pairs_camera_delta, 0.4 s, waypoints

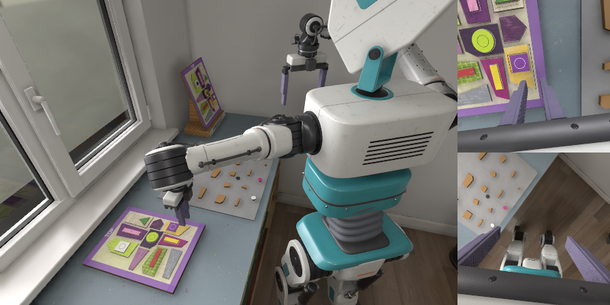R 275 -204 1008, 3 81 59, 98 -15 14, 128. L -166 248 988, 3 81 59, 30 -57 76, 25. Base. Camera 1590, -4 -81 -59

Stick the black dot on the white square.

R: position x=-1 y=+0 z=+1 | L: position x=+98 y=-87 z=+96 rotation rx=-0.1 ry=+0.8 rz=+0.5 grip=+11 | base forward=+0 left=+0 turn_left=+0.0
